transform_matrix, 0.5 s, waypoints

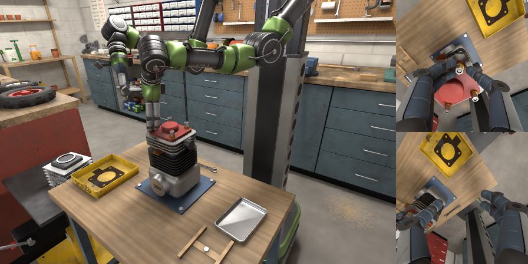R 535 -335 309, 0 0 -100, -59 -81 0, 70, tips 0 -45 145, 12 43 147, -12 43 146. L 584 -146 252, 8 -7 -99, -59 -81 0, 17, tips 0 16 145, 12 -19 148, -12 -18 147. Base. Camera 1027 395 549, -70 -56 -44, -61 79 -4
right matrix: 0.806 -0.592 0.002 0.535 -0.592 -0.806 0.001 -0.335 0.001 -0.002 -1.000 0.309; gripper: 0.070; thumb: 0.000 -0.045 0.145; index: 0.012 0.043 0.147; middle: -0.012 0.043 0.146
left matrix: 0.803 -0.590 0.083 0.584 -0.586 -0.807 -0.066 -0.146 0.106 0.004 -0.994 0.252; gripper: 0.017; thumb: 0.000 0.016 0.145; index: 0.012 -0.019 0.148; middle: -0.012 -0.018 0.147
base: 0.000 0.000 0.000

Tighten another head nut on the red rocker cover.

right matrix: 0.811 -0.585 0.003 0.534 -0.585 -0.811 0.000 -0.334 0.002 -0.001 -1.000 0.310; gripper: 0.071; thumb: 0.000 -0.046 0.145
left matrix: 0.760 -0.644 0.088 0.583 -0.640 -0.765 -0.077 -0.147 0.117 0.002 -0.993 0.252; gripper: 0.010; thumb: 0.000 0.014 0.145; index: 0.012 -0.014 0.147; middle: -0.012 -0.013 0.147
base: 0.000 0.000 0.001
